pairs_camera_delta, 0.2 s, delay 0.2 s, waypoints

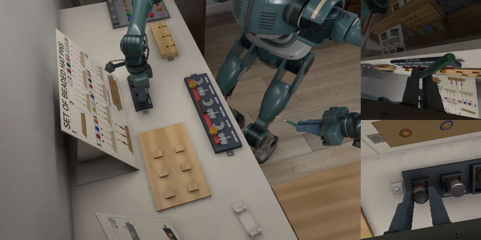R -136 -90 1095, 2 63 78, -33 -73 60, 24. L 358 19 929, -67 3 74, -55 66 -52, 7. Base. Camera 843, -3 -63 -78

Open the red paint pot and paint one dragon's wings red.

R: position x=+1 y=+0 z=-1 rotation rx=-1.0 ry=-22.0 rz=-27.9 grip=-6 | L: position x=+0 y=+0 z=+0 rotation rx=-0.1 ry=+0.6 rz=+0.3 grip=-7 | base forward=+0 left=+0 turn_left=+0.0
